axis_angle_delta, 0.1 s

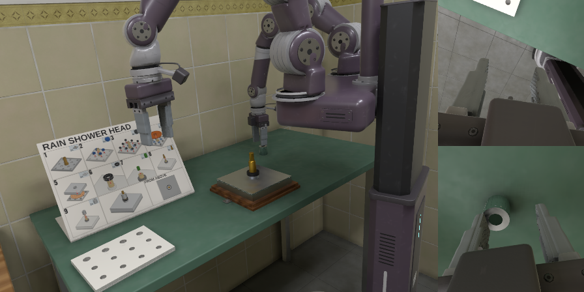R 453 -238 57, 0 1 -100, 87 -49 0, 58. L 262 491 312, 0 -1 -100, -1 -100 1, 52. Base. Camera -315 974 510, 61 -73 -31, -79 -61 -10

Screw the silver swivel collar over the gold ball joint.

right position: 0.0 0.0 0.0; rotation: -0.64 -0.59 0.49 0.5
left position: 0.0 0.0 0.0
base: 0.0 0.0 0.0
